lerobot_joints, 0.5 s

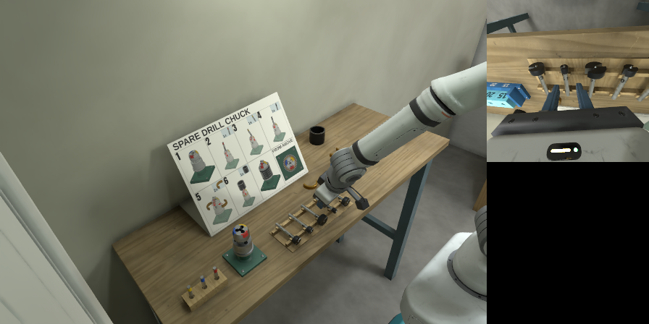R joints -30 9 131 -40 30 -119, 461 152 950, 38 -15 -91, -1 99 -17, 32. Torso joints 456. Base. Camera 3 753 1690, 65 -45 -61, -63 -77 -9
{"j1.pos": -30.5, "j2.pos": 9.2, "j3.pos": 131.1, "j4.pos": -39.8, "j5.pos": 30.5, "j6.pos": -118.8, "grip.pos": 29, "t1.pos": 455.8, "forward.pos": 0.0, "left.pos": 0.0, "turn_left.pos": 0.0}

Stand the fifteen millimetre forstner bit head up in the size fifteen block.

{"j1.pos": -30.0, "j2.pos": 11.6, "j3.pos": 132.6, "j4.pos": -44.4, "j5.pos": 27.4, "j6.pos": -113.9, "grip.pos": 0, "t1.pos": 455.8, "forward.pos": 0.0, "left.pos": 0.0, "turn_left.pos": 0.0}
